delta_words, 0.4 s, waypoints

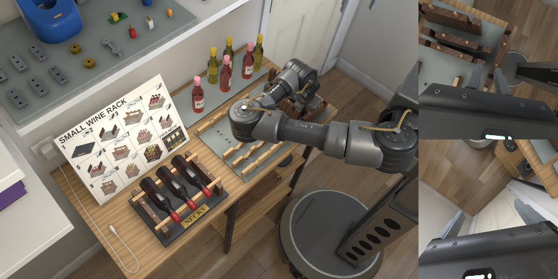R 594 925 1219, 0 100 0, -99 0 -15, 110. L 363 1080 845, 24 91 35, 77 4 -64, 28. Base. Camera 1216, 0 84 54, 100 0 0

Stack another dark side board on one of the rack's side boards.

R right 0 L right 51 down 23 away 19 tipnear 1 cw 8 tipright 2 B500500500
